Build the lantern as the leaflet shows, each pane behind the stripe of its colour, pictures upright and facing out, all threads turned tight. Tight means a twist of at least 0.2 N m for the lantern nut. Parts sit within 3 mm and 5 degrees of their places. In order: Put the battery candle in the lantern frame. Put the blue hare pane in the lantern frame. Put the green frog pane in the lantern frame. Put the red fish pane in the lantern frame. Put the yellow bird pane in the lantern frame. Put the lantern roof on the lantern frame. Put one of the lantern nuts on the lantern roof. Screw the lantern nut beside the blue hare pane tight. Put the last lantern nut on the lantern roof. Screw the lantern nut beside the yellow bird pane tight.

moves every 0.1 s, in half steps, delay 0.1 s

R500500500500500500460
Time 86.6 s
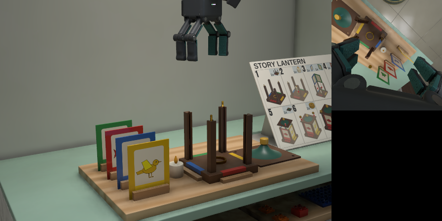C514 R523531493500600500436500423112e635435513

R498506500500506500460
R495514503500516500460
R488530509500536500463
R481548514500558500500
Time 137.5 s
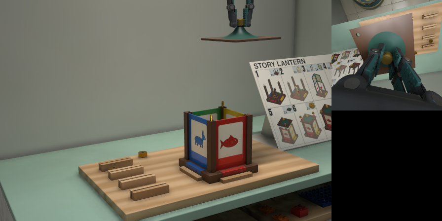C514 R548512526501600499400501496021e666439534

R476502483500436500500e474526532
R474514483500426500500e471534539
R474532483498424500500e468538544
R474560483498424500500e463546549
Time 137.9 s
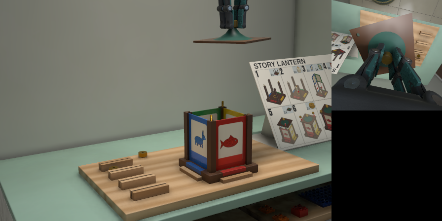C514 R543514522501600500414501450021e659446541

R476586483500424500500e460552551
R476602483500422500500e456558550
R476606483498424500500e455558546
R478602484498432502500e456556542
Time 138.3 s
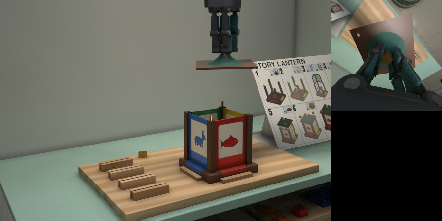C514 R538533518501600500455500411021e650457552

R481592486498440502500e460552535
R487566488500458500500e470540525
R492542493500474500500e481526514
R497518497500488500500
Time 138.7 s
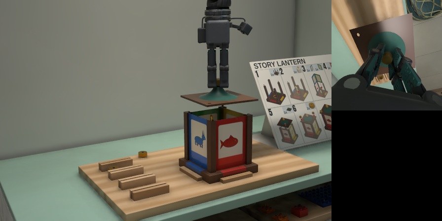C514 R534550516501600500492500400021e643466557

hold
hold
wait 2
R500502498
R500506498
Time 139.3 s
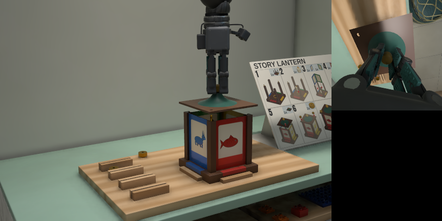C514 R534552516501600500495500400021e642466557

R500510498
R500510500
R500510500
R500512500
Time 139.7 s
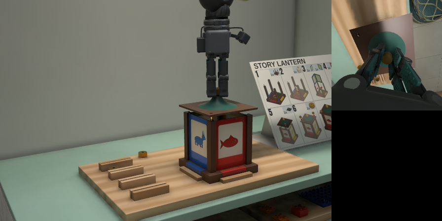C514 R534554516501600500495500400021e642467557

R500516498
R500516498
R500510500
hold
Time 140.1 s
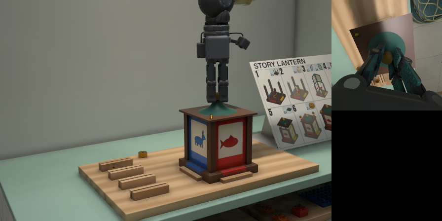C514 R534557516501600500495500400021e641468558

hold
R500502500500500500519
hold
hold
hold
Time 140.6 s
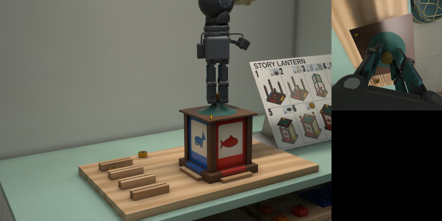C514 R534558516501600500495500400039e641468558

R500498498
hold
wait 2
R500486498
R496472499e505494497
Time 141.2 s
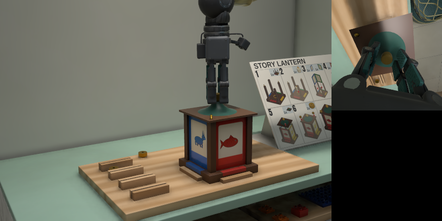C514 R534557516501600500495500400040e641467557

R484456499505498503500e498488490
R467452499511492506500e485482479
R442466498518474506500
R420484499526456507503
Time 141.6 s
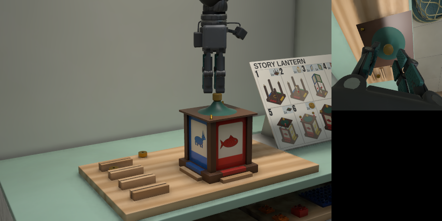C514 R529548516498600505500505400040e637464553

R406502500532434505500e425500465
R400512499537414500500e419512466
R400534499541406493500e413522465
R398558499545404488500e408528462
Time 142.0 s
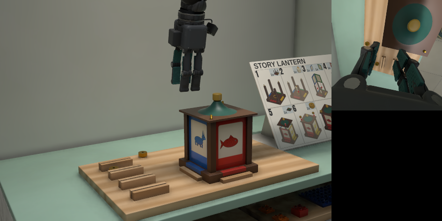C514 R508549516489596524550527418043e620466546

R398586499548404484500e399536458
R398602499551406479500e396544453
R398612499555408472500e391552441
R399612497556412468500e392556433
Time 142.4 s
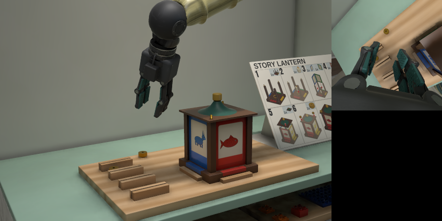C514 R487567516478586545592533481043e598476535

R409604495553424468500e401554431
R422594498547436472500e414552434
R447570499534456478500e441542451
R469544498521474485500e465526469
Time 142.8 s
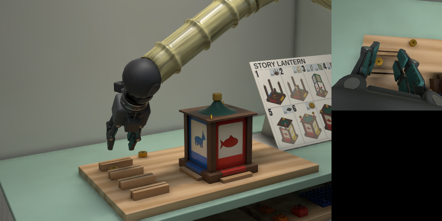C514 R468589515469574560592507538043e580487522

R485520499511486494500e483512485
hold
hold
hold
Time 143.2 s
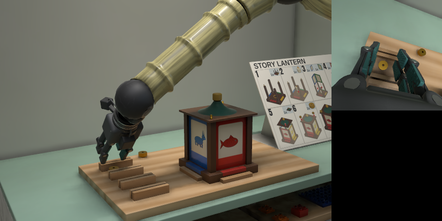C514 R465592515468571563589500546043e578489520

R500508502
R498516502
R498520502
R500520502
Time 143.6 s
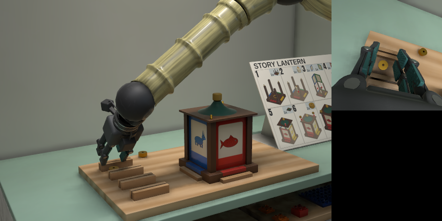C514 R465595516467571563589500546043e577490520

R500520500
R500522500
R500516500e497512503
Re499508504
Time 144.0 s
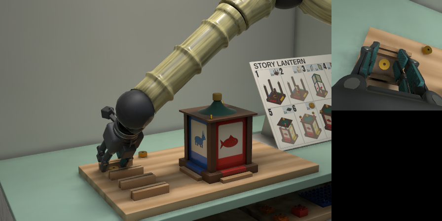C514 R465599516467571563589500546043e575492520

hold
R500498500500500500471
hold
hold
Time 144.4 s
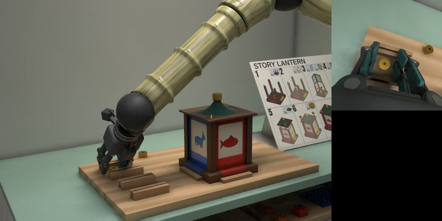C514 R465600516467571563589500546035e576493520

hold
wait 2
R502486498
R503468497
R515438495e526460507
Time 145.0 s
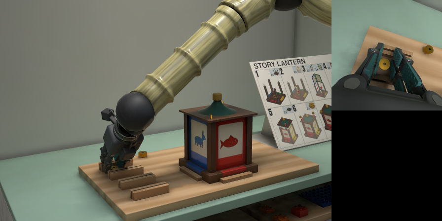C514 R465598516467571563589500546025e577490520

R533414491500498500500e544440513
R560398483498496500500e563420515
R582392474498496500500e579408516
R598388469500494498500e594404517
